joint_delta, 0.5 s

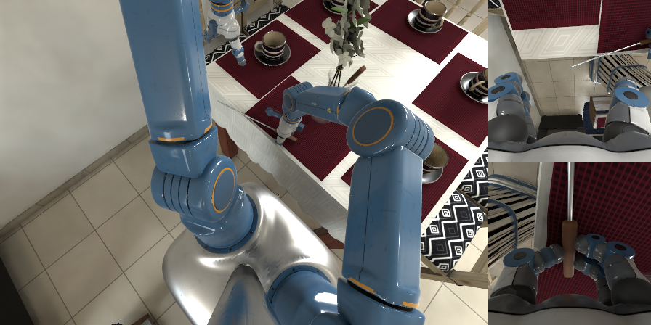R joints -32 86 15 70 135 -46 -122, 405 228 20, 0 1 -100, 97 25 0, 11, tips 0 -18 107, 15 15 110, -15 16 109. L joints 28 23 -15 94 -12 51 55, 380 510 241, 0 0 -100, 0 -100 0, 115, tips 0 72 116, 15 -71 117, -15 -71 117. Torso joints 276. Camera 19 41 754, 25 26 -93, 73 -68 0

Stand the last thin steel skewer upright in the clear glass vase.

R498462492524523493593489t500507496i500494496m500494497
